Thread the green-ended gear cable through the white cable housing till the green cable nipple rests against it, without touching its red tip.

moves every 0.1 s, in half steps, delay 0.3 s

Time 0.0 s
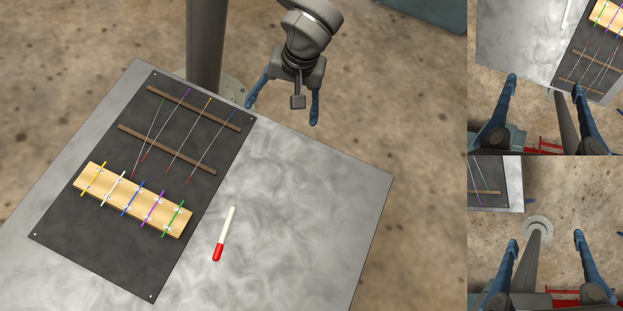C562 R435689469500600500403500525124e370631521 L544691374500600500403500525124e512605448

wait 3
L503498501500498500500
L506496499500496500500
L508494498500494500500e497508495
L510492497501494502500e496510493
L513492498503492501500e496514491
L514490497503492501500e497514490
L516488496500490500500e497514490
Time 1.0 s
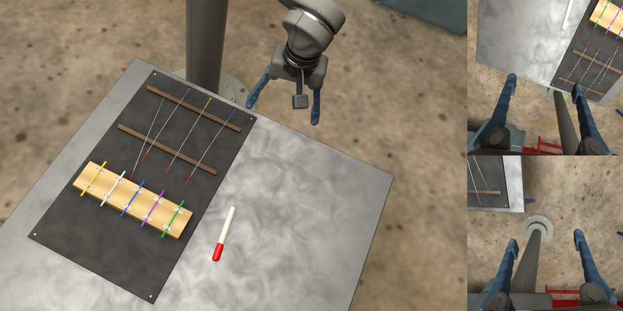C562 R435688469500600500403500525124e370631521 L545690374500600500403500523124e512605448

L515484495500488500500e497516490
L515482495501488502500e496518488
L517480494501486502500e496520487
L517478494501486502500e496522487
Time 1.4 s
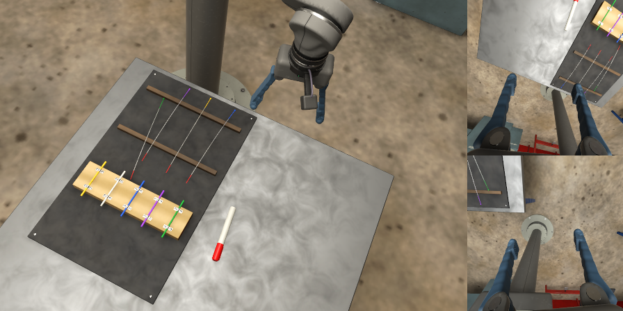C562 R435688469500600500403500525124e370631521 L547689374499600501402499519124e511607446

L514476493498484501500e496524487
L513472491498484501500e493526486
L510470488498484501500e495530485
L509466487498484501500e494532483
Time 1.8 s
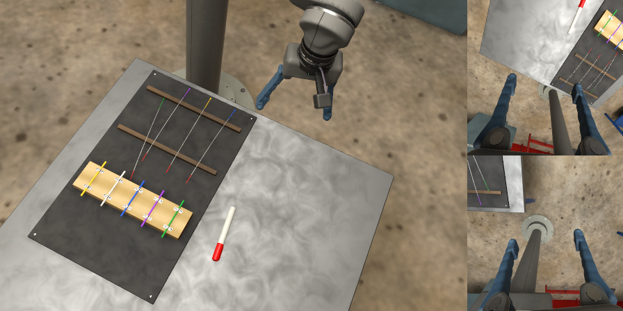C562 R435688469500600500403500525124e370631521 L550685373498600501401498511124e510611444

L506466486496484502500e494534483
L504464485496484502500e494536483
L501468484496486500500e493540481
L501470484495488498500e491546482
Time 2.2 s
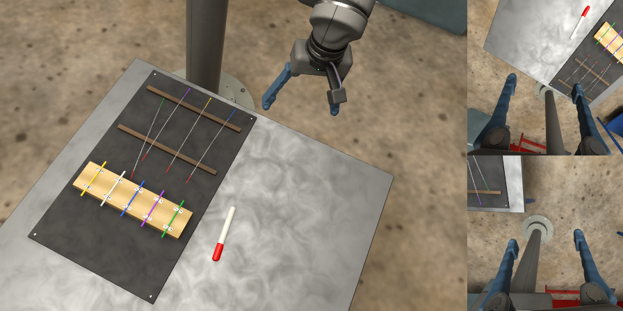C562 R435688469500600500403500525124e370631521 L552680371498600500400498501124e509615442

L505478484495492494500e490552480
L513486487495496489500e490558480
L524496490496500484500e489568479
L538508496499506476500e487580479
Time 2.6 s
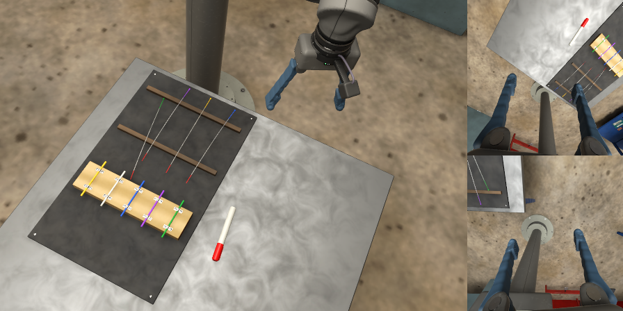C562 R435688469500600500403500525124e370631521 L552674368498600497400498492124e508624438

L557520503502512468500e487594479
L572528509506518459500e488602481
L582530517510524453500e488610486
L589526525514528448500e491614491
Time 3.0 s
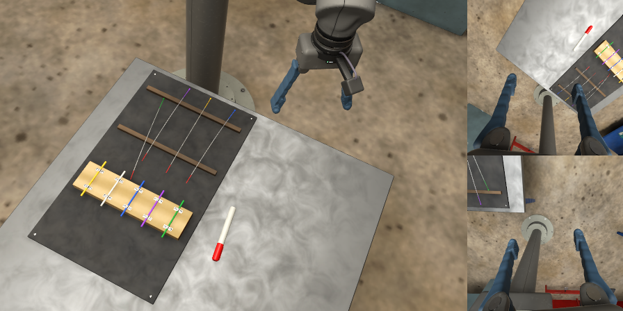C562 R435688469500600500403500525124e370631521 L557673366509599495401508493124e506636435

L589518529517532445500e492620497
L585510531522534442500e496624502
L577500533526536440500e500626509
L565490532530538440500e503628514
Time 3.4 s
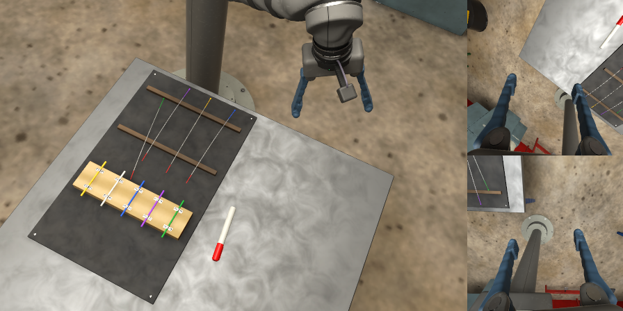C562 R435688469500600500403500525124e370631521 L570678369534594497406535507124e504655433

L552480532534538438500e504630522
L536472527538540436500e511632530
L520460521540540433500e516634537
L501446511542540428500e528634542
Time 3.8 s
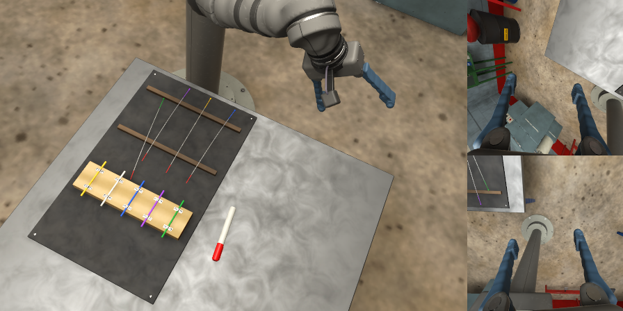C562 R435689469500600500403500525124e370631521 L582678374560580498424558529124e504671434

L479430497542538419500e539630543
L454416480538534411500e556624541
L430408463533530405500e572612533
L407404453527524397500e591600526
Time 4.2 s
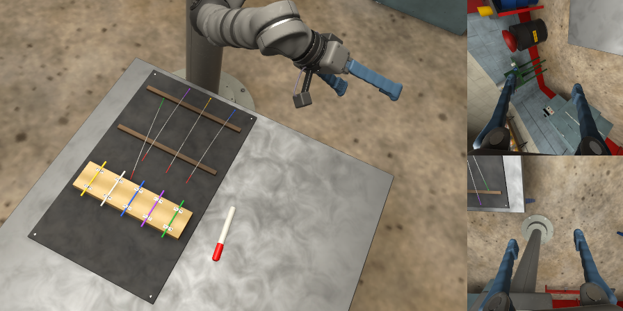C562 R435688469500600500403500525124e370631521 L586671378588547494466572561124e508698441

L389400453523516386500e615588516
L378400462523504372500e640576506
L380404479521486364500e658558499
L386416496520468360500e670540495
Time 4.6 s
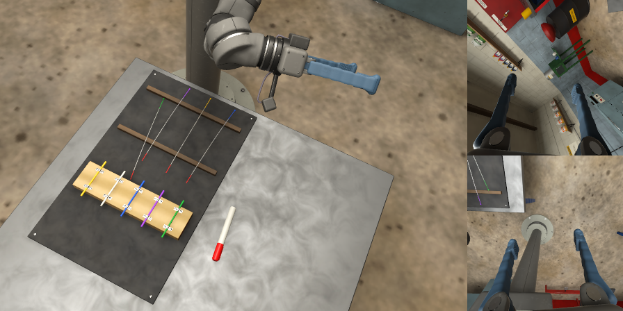C562 R435688469500600500403500525124e370631521 L577657373599504483510565575124e517712445

L388432509512454360500e675520493
L386454513508444360500e678502494
L377486510502438360500e677484496
L367522502495438361500
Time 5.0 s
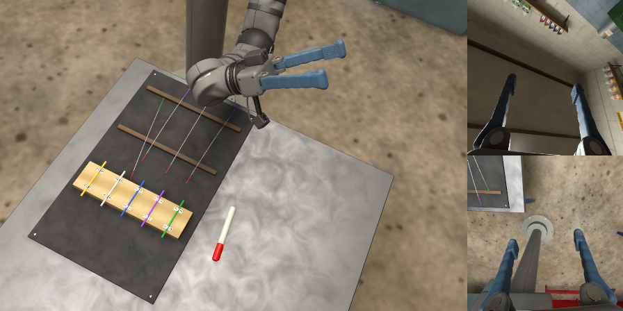C562 R435688469500600500403500525124e370631521 L557641369576438483545532583124e540723446

L360560492490444360500
L352590485488458360500
L346610483492478363500
L343616489504500373500e628394483
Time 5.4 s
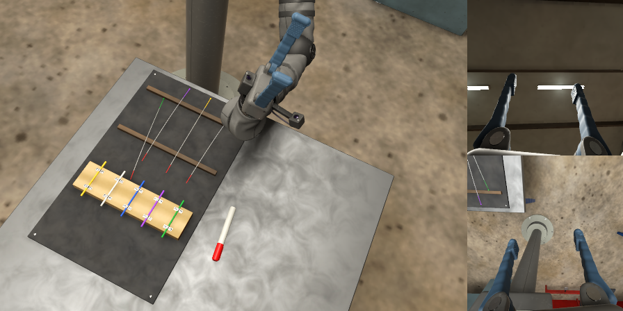C562 R435688469500600500403500525124e370631521 L533638371502400497521497598124e575720445

L352610500521514389500e606386478
L370604509536520406500e589384480
L396604512549518419500e575390485
L426610508561512429500e567394491
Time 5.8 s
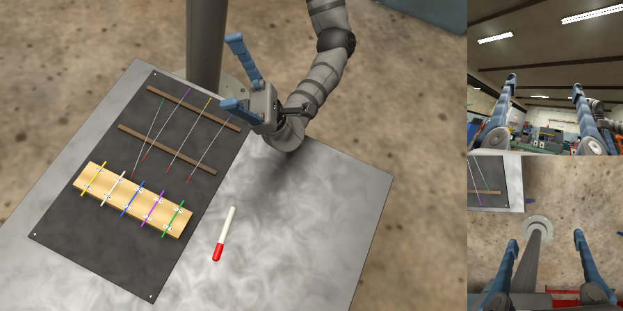C562 R435689469500600500403500525124e370631521 L510653370440420498505493600124e591711443

L457618495575500440500e563402500
L484612472592488456500e551418504
L496590451604478479500e532442502
L496564437604474502500e510472497
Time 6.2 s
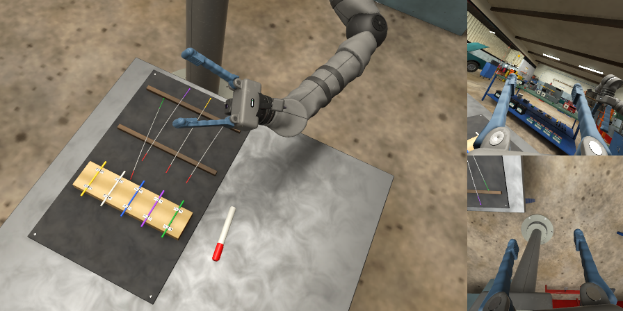C562 R435689469500600500403500525124e370631521 L490672372409460492507466594124e604693440

L487548439599472515500e491496491
L479542445594476522500e481512489
L472542458590480524500e476520487
L467546470590484524500e471526487
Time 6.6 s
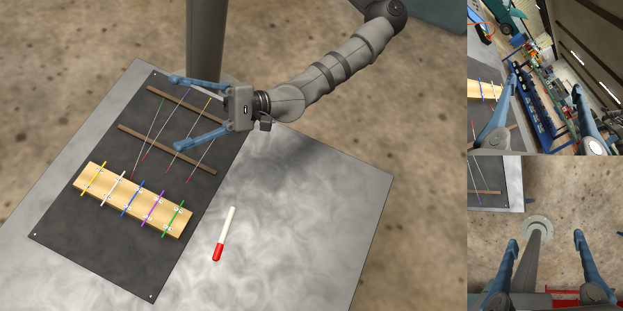C562 R435688469500600500403500525124e370631521 L487688366406487469491422561124e610683440

L463552485589486522500e470528490
L458560501589490522500
L451562518589496521500
L447562533589500521500e469528491
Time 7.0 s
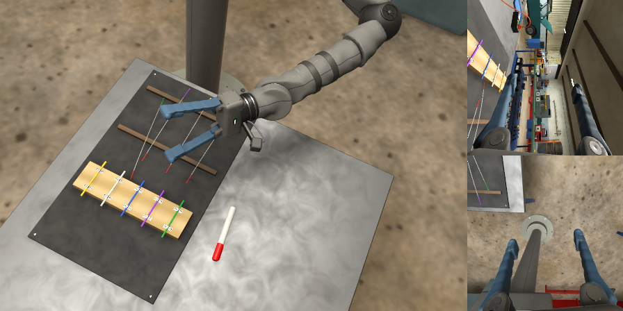C562 R435688469500600500403500525124e370631521 L482697357412498453500400504124e605686438

L443560547588504519500e470526493
L439554562587508517500e470530495
L437546576584512516500e470528495
L437536588582516517500
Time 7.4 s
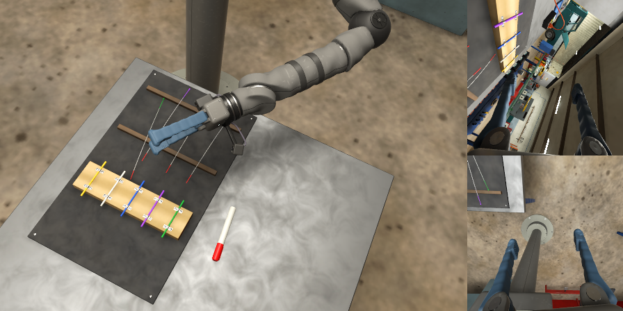C562 R435688469500600500403500525124e370631521 L475706360413511452510409460124e601690437

L436526599579520514500
L434514609576526513500
L435502620570532510500
L434494632563540504500
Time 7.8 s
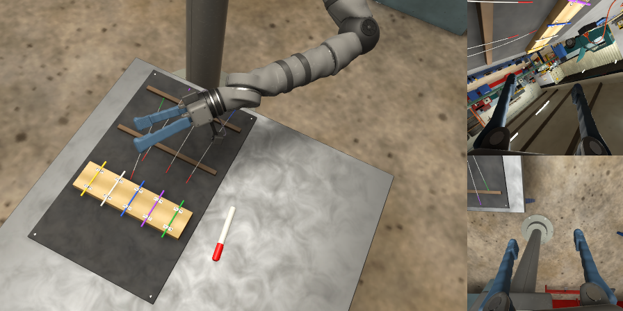C562 R435688469500600500403500525124e370631521 L465715371409524466514441420124e596695436

L437490639547548499500
L444492638525556492500
L455502625502560486500e440490470
L470514605479562481500e438474466
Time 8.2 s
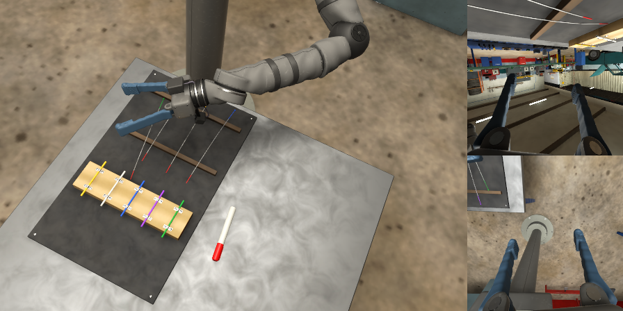C562 R435688469500600500403500525124e370631521 L453716394404527497498484401124e588698434

L485526581462562477500
L498536559452560475500
L511542539445558474500
L519546520444556472500e445448467
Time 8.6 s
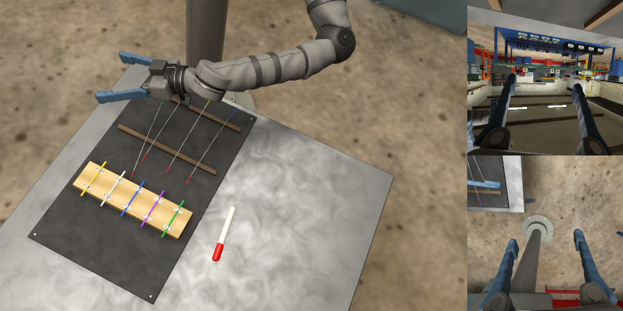C562 R435688469500600500403500525124e370631521 L446716412409533526469489406124e581697431

L526544503442556473500e448444468
L532540488444554472500e450440471
L538534477445550471500
L541528466449548470500
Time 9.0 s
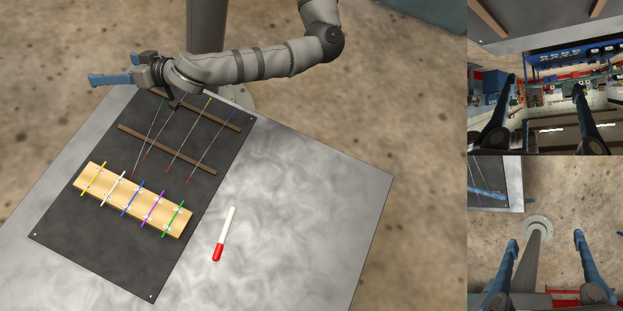C562 R435688469500600500403500525124e370631521 L447723421430558541434468432124e570688424

L542520459452544471500
L544514453454542471500
L545506451460538473500
L543500447462536474500
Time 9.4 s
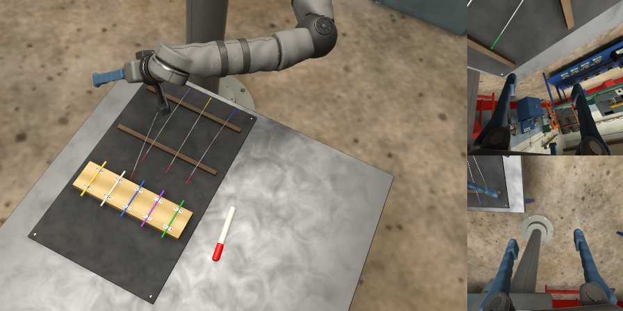C562 R435688469500600500403500525124e370631521 L453729417453580537413464466124e562680420

L541494448465532475500
L537490448468530476500
L536488451470526477500
L533486454475524477500e477458494
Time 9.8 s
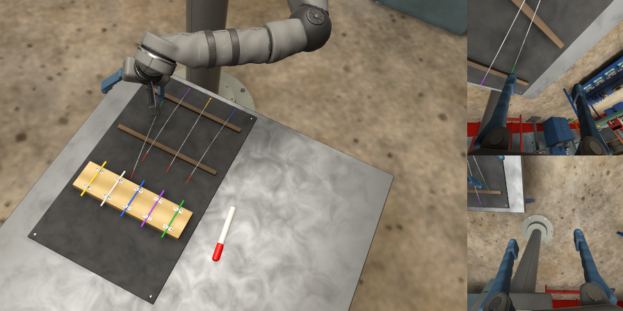C562 R435688469500600500403500525124e370631521 L461730409472593525404473495124e557673419

L530484458479520479500
L526482462480518483500
L521484467483514484500
L518486473487512487500
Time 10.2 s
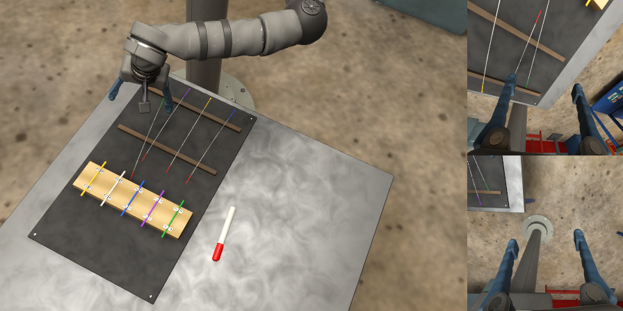C562 R435689469500600500403500525124e370631521 L466729401486598513402485512124e554668418

L513488478490510489500
L510490484492508493500
L508494489
hold
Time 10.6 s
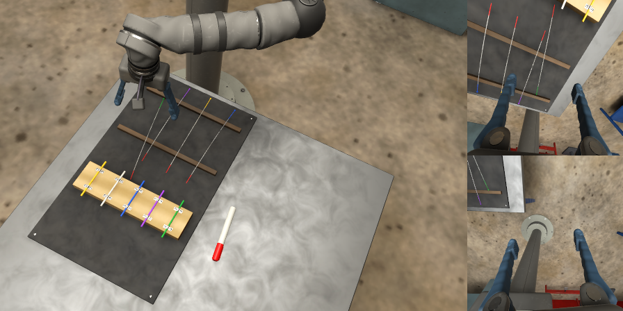C562 R435688469500600500403500525124e370631521 L470726395497600503403497523124e552662418

L502500499499500498500
L500500500
hold
hold
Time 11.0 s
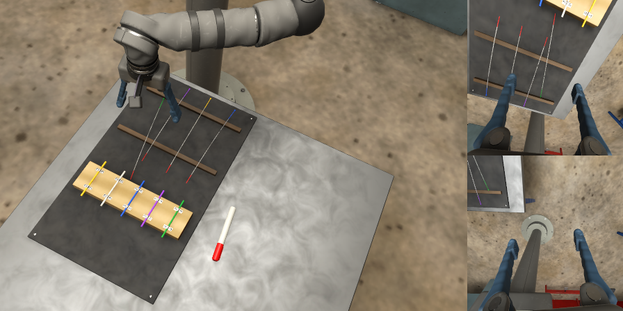C562 R435688469500600500403500525124e370631521 L471725393500600500403500525124e551662418

hold
L500514500500500500460
L500530500500500500460
L500544500500500500460
L500548500
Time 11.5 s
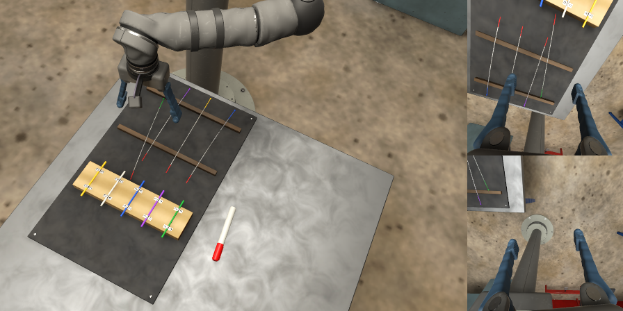C562 R435688469500600500403500525124e370631521 L471725393500600500403500525124e551661418

L500548500500500500460
L500546500500500500460
L500546500500500500460
L500544500498500501460
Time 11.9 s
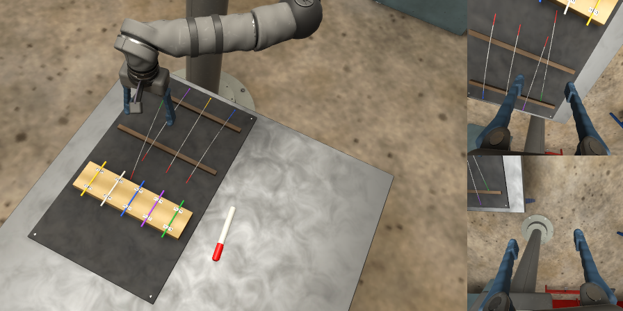C562 R435688469500600500403500525124e370631521 L471730393500600500403500525084e551665418

L498542501498500501460
L500536500498500501460
L500528500
L500520500
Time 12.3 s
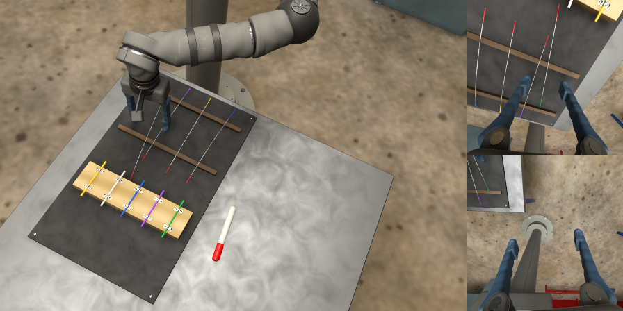C562 R435688469500600500403500525124e370631521 L471738393500600500403500525052e550669418

L500514500
L500512500
L500510500
hold
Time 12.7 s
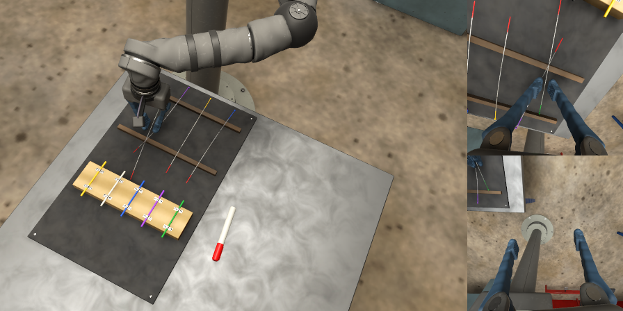C562 R435688469500600500403500525124e370631521 L471744393500600500403500525012e550672419

hold
L500492500
L501480502
L503472510
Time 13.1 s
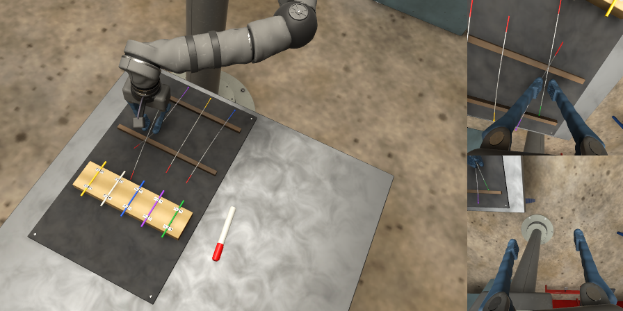C562 R435688469500600500403500525124e370631521 L471744393500600499403500525012e550673419

L505474520
L507484528
L508494534
L507498528
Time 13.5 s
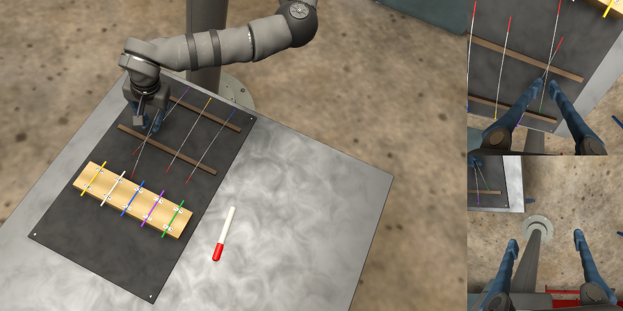C562 R435689469500600500403500525124e370631521 L471742393500600499403500525012e551671419

L506500521
hold
hold
hold
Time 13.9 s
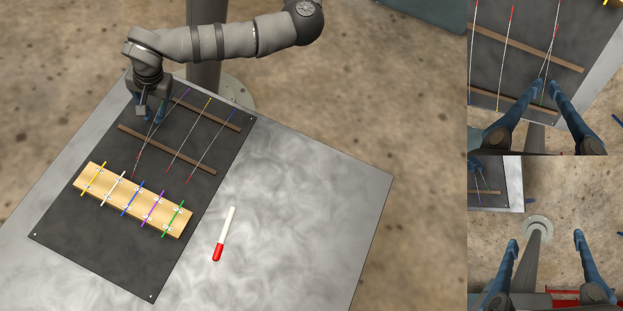C562 R435688469500600500403500525124e370631521 L473740398500600499403500525012e554670418

hold
hold
hold
hold
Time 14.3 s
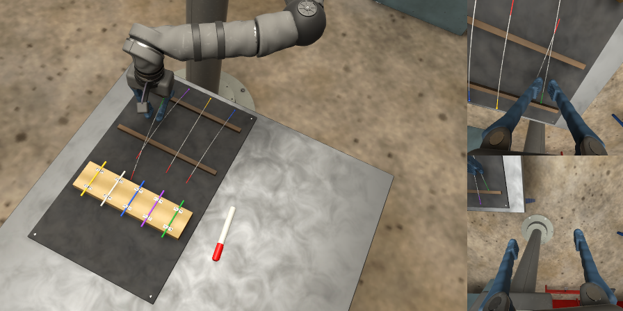C562 R435689469500600500403500525124e370631521 L473740400500600499403500525012e554670418

hold
hold
hold
hold
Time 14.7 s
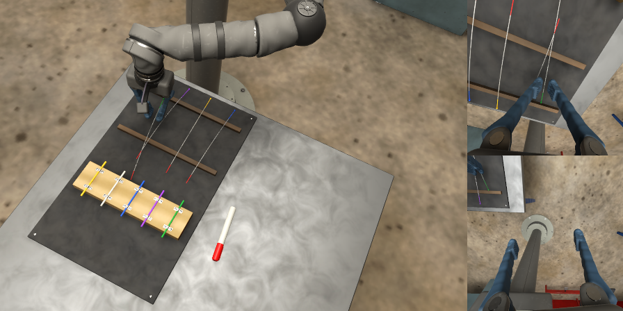C562 R435688469500600500403500525124e370631521 L473740400500600500403500525012e554670418

hold
hold
L498508505
L496516509
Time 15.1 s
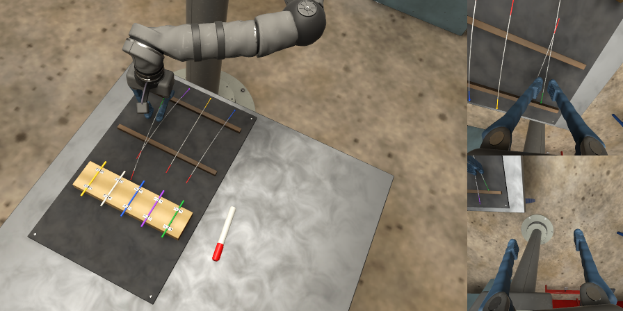C562 R435688469500600500403500525124e370631521 L473740400500600500403500525012e554670418

L496522504
L497522495
L499516485
L499508476
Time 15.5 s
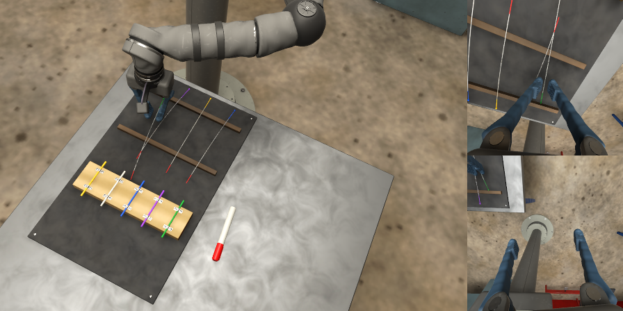C562 R435688469500600500403500525124e370631521 L473741400500600500403500525012e554670418

L499502471
L500500469
L500500473
L501498479
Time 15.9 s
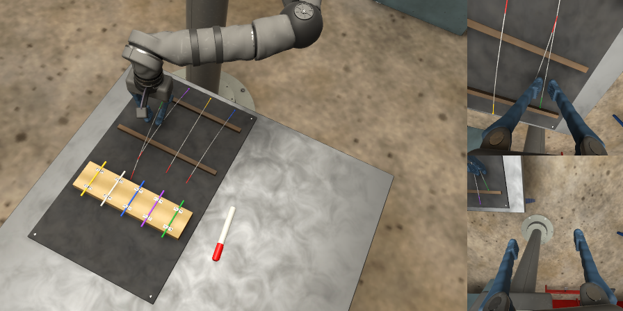C562 R435688469500600500403500525124e370631521 L472744399500600500403500525012e553672419

L500498487500500500500
L498500492
L496502496
L493504499
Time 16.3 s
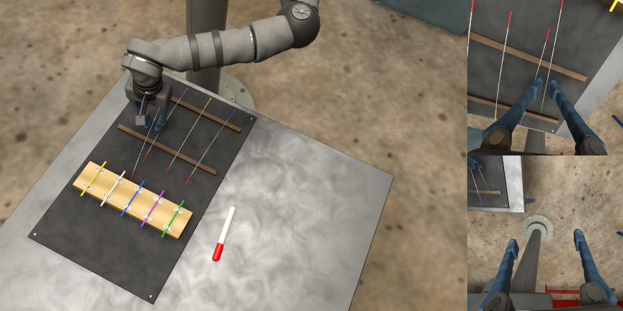C562 R435688469500600500403500525124e370631521 L472744394500600500403500525012e552672419

L494504501
L496506500
hold
L500506500
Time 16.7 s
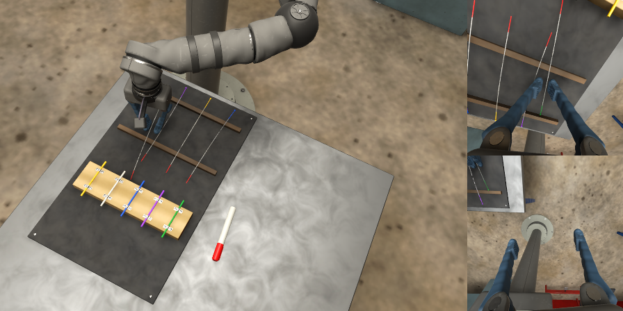C562 R435688469500600500403500525124e370631521 L472744393500600500403500525012e551673419

hold
hold
hold
hold
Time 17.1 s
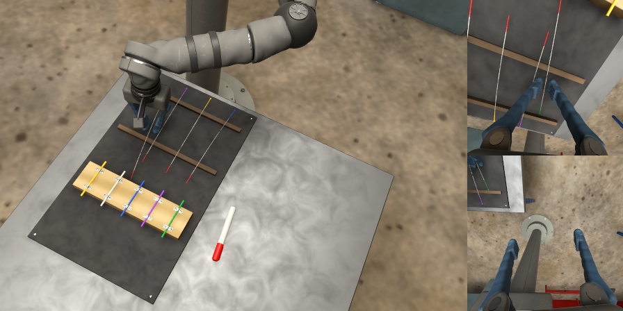C562 R435688469500600500403500525124e370631521 L471744393500600500403500525012e550673419

hold
hold
hold
hold
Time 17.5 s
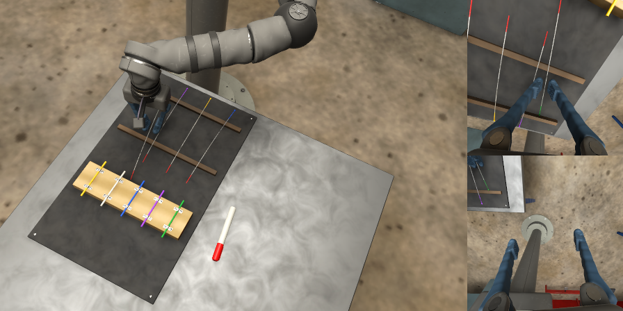C562 R435688469500600500403500525124e370631521 L471744393500600500403500525012e550673419

hold
hold
hold
hold
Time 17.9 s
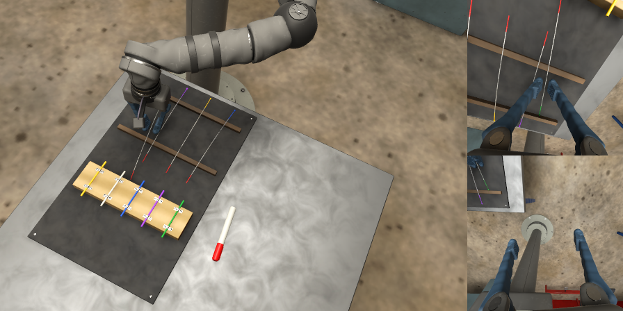C562 R435688469500600500403500525124e370631521 L471744393500600500403500525012e550673419

L500498500496500502500
L500494500492500502500
L500492500
hold
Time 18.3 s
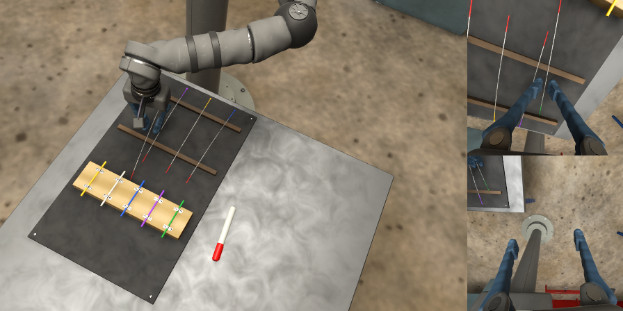C562 R435688469500600500403500525124e370631521 L471744393500600500403500525012e550673419

hold
hold
L500500500500500500488
hold
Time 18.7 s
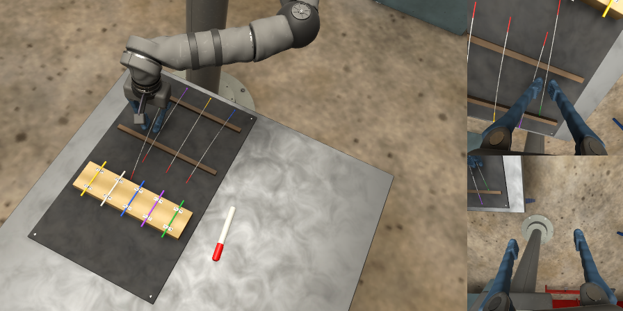C562 R435688469500600500403500525124e370631521 L471744393499600496403500526012e552672419

hold
hold
hold
hold
L500496500
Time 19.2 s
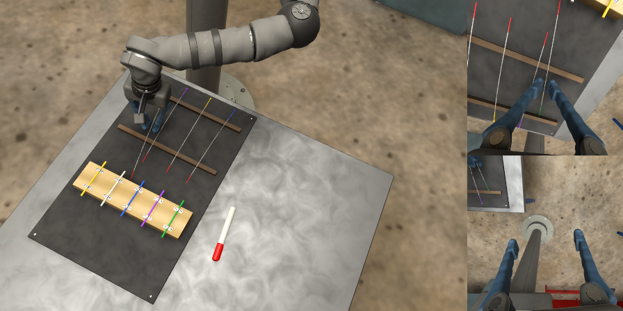C562 R435688469500600500403500525124e370631521 L471743393499600496403500525002e552672419

L500480500498502501500
L503460501496504502500
L511450508496510502500
L521454516496518502500
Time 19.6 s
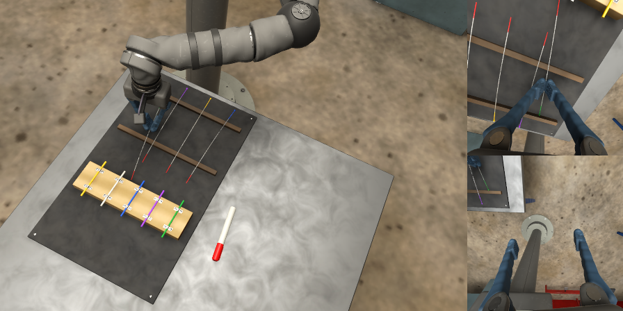C562 R435688469500600500403500525124e370631521 L471743393499600496403500526000e552672419

L527470522500524500500
L530484525502528499500
L524496521502522499500
L519502515502516499500
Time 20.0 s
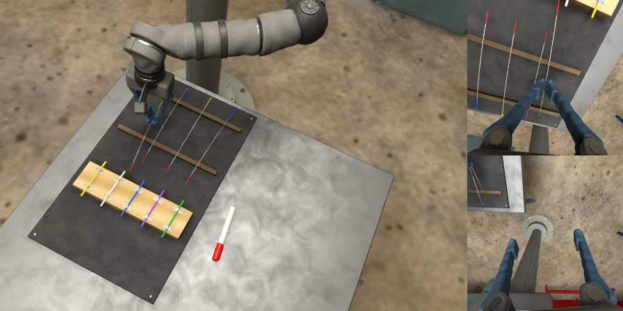C562 R435688469500600500403500525124e370631521 L474735395497600494406500534000e557668418

hold
hold
hold
hold
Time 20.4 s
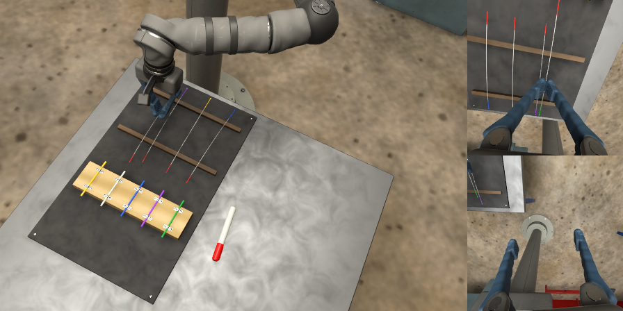C562 R435688469500600500403500525124e370631521 L477735398497600495410500544000e561668418

hold
hold
hold
hold
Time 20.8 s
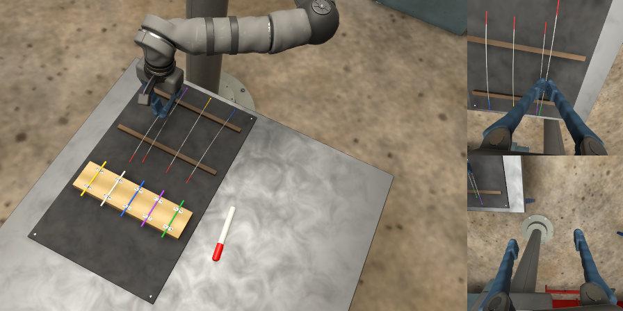C562 R435689469500600500403500525124e370631521 L478735398497600495410500544000e561668418

L496506493500502500500
L494514487
L492520484500504500500
L494520483
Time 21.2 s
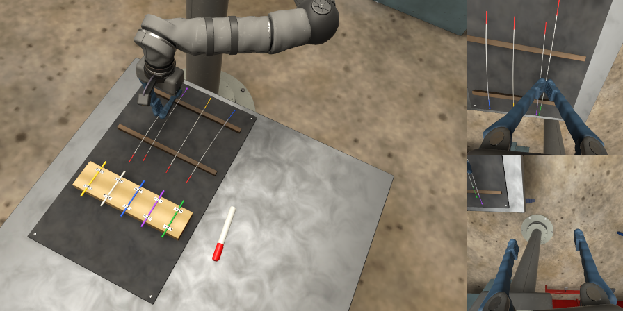C562 R435688469500600500403500525124e370631521 L477735398497600495410500544000e561668418

L494518487
L496514491
hold
hold
